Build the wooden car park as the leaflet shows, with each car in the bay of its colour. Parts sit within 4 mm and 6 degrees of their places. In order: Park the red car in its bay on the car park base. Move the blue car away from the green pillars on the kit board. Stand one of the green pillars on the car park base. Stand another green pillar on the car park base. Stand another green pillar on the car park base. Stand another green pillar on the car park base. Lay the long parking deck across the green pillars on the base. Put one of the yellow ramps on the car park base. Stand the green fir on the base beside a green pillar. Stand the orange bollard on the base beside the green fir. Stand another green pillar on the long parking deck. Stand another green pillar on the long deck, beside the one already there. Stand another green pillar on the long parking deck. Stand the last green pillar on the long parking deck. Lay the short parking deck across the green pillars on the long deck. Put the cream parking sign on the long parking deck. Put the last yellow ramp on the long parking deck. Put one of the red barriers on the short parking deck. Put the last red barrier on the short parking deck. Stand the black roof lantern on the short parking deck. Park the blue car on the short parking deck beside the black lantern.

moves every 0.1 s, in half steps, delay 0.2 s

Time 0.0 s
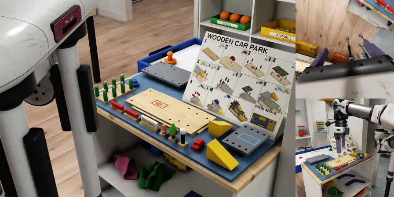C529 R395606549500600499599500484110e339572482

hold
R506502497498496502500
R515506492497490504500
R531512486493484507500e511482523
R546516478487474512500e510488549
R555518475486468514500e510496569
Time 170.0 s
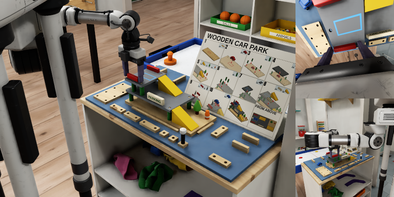C529 R482654572500600499568500427077e393591588

R525480457500518500500e533486506
R540498431500522500497e561490507
R552512413500526500500
R555518407500528500497
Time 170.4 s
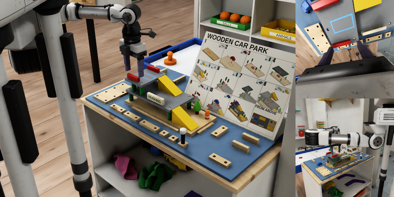C529 R484647568500600499562500422074e396588589

R557516404500528500500
R557518402498528500497
R557518404498528500500e605504487
R557518404500528500497
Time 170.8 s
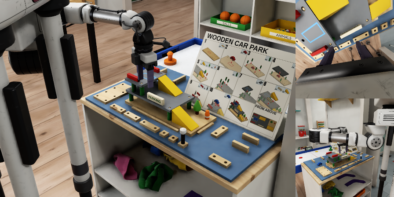C529 R494649552499600500548500412068e415589590

R557518402500528498500
R557518402500528498497
R557518404500528500500
R557518404500528500497e599508454
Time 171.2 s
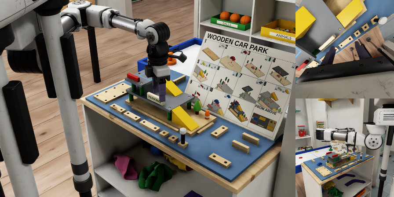C529 R506653532499600500529500404062e438591586

R553520409500528498500e594508446
R550522415500526498497e582514448
R538528433500520500500e563514456
R521538461498510500497
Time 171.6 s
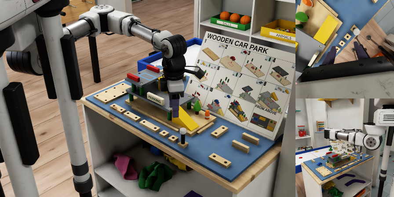C529 R519657509499600500506500400056e459593576

R508530487
R502516498500500498497
hold
R500500500500500500497
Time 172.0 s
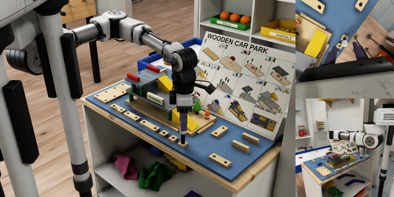C529 R525664500499600500497500400050e468597570

hold
R500504502500500500497
R500516502
R498530502500500500497
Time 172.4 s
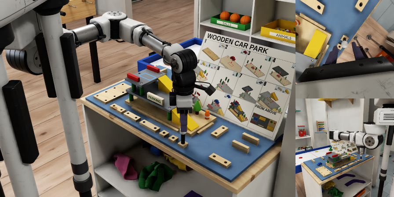C529 R525665500499600500497500400044e469597570

R498536502
R500532500
R500518500
hold
